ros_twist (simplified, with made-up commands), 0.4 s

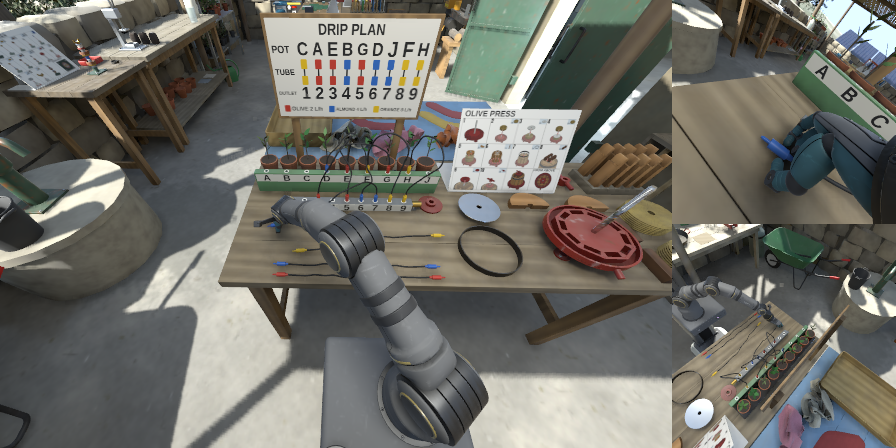R 548 380 838, -5 20 -98, 97 24 0, 12, tips 15 22 90, 15 57 91, 5 37 62. Base. Head 1 50. Camera 17 161 1490, 64 1 -77, 2 -100 0

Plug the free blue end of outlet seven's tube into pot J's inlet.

twist: {linear: {x: 0.000, y: 0.000, z: 0.000}, angular: {x: 0.00, y: 0.00, z: 0.00}}
gripper: {position: 0.005}
thumb: {thumb_x: 0.000, thumb_y: 0.012, thumb_z: 0.000}
index: {index_x: -0.001, index_y: -0.014, index_z: 0.000}
middle: {middle_x: 0.000, middle_y: 0.000, middle_z: 0.000}
cmd_vel: {linear: {x: 0.000, y: 0.000}, angular: {z: 0.000}}
head: {pan: 0.00, tilt: 0.00}
